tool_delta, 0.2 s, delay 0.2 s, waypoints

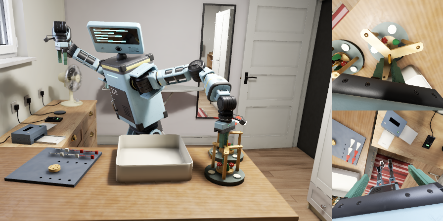R -642 176 1706, 0 100 0, -58 0 82, 110. L 297 501 1229, 1 100 -1, -71 0 -71, 21. Base. Camera 666, 1 27 96, 100 -3 0

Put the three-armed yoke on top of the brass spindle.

R500500500500500500500 L500499512500498500480 B501500500
